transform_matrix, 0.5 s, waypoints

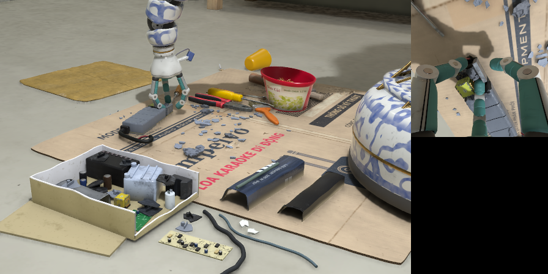R 553 -620 38, -13 -10 -99, 8 99 -11, 37, tips 0 -29 148, 23 13 147, -21 12 146. Camera 941 930 549, -29 -89 -36, -95 30 2
matrix: -0.988 0.085 -0.126 0.553 0.098 0.990 -0.103 -0.620 0.116 -0.114 -0.987 0.038; gripper: 0.037; thumb: 0.000 -0.029 0.148; index: 0.023 0.013 0.147; middle: -0.021 0.012 0.146

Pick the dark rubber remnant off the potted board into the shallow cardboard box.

matrix: -0.994 -0.099 -0.039 0.555 -0.097 0.994 -0.043 -0.625 0.043 -0.039 -0.998 0.039; gripper: 0.041; thumb: 0.000 -0.027 0.147; index: 0.023 0.014 0.147; middle: -0.027 0.017 0.148
